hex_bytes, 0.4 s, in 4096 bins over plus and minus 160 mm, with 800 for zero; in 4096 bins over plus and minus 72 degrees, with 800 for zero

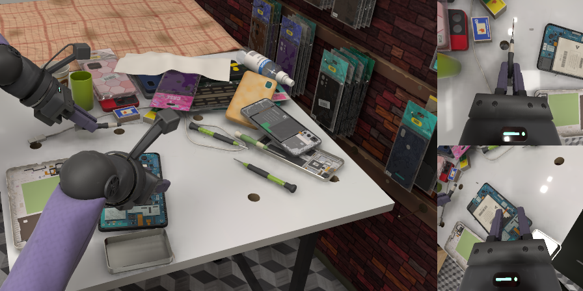R -64 484 573, 33 60 73, 83 19 -53, 25. L -199 516 759, 68 70 20, 29 -1 -96, 9. Camera 551, 4 59 81, 100 -7 0

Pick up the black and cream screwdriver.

8ED6896E2889801AE39E1A34A1460266A726873FFD
